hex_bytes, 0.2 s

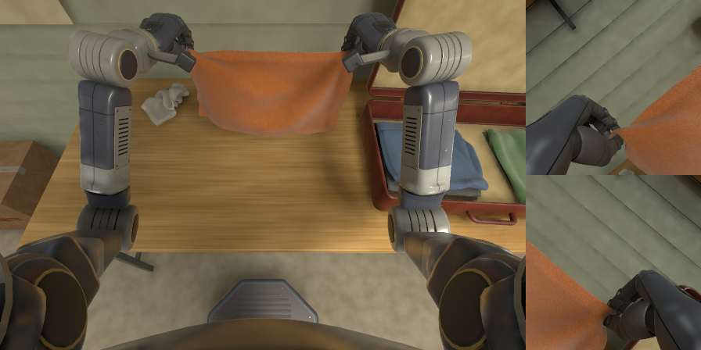R 194 348 517, -10 87 49, -17 -50 85, 0, tips 15 40 124, 21 50 126, 6 51 127, -13 47 122, -28 48 109. L -174 348 516, 10 87 49, -16 50 -85, 0, tips 18 -46 122, 21 -61 126, 4 -56 124, -12 -53 122, -27 -55 109. Base. Head 0 60. Camera 1500, 0 87 50, 100 0 0

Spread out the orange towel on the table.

7BE8A88D28127F7814FFF8008008008008008008008008008008008008008008007D47478D38037F77F4FFF800800800800800800800800800800800800800800800800800800800800
